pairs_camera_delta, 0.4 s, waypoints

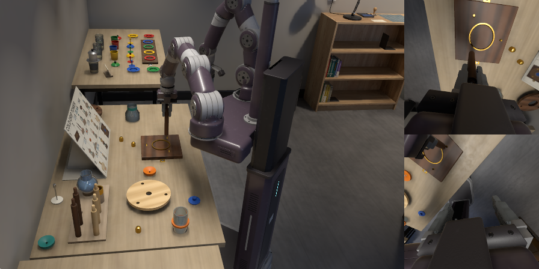R 13 -201 1886, -6 85 52, 46 -44 77, 94. L -177 -105 1938, -6 86 51, -100 -2 -10, 21. Base. Camera 1103, 6 -85 -52

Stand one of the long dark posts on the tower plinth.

R: position x=+0 y=+0 z=+0 | L: position x=+3 y=+2 z=+11 rotation rx=+0.4 ry=+0.1 rz=-0.2 grip=-10 | base forward=+0 left=+0 turn_left=+0.0
